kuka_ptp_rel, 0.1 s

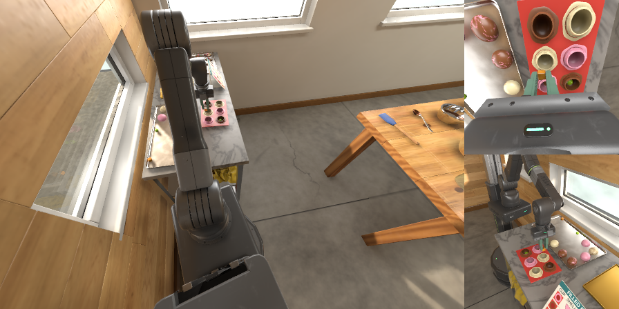R joints 9 55 65 0 60 6, 654 -162 79, 0 1 -100, -27 -96 -1, 16. Torso joints 462. Base. Camera -101 -27 692, 52 -21 -83, -37 -93 0

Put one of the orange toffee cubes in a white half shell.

PTP_REL {A1 0.22, A2 0.68, A3 -0.51, A4 0.00, A5 -0.17, A6 -0.22}
GRIP(14.5)
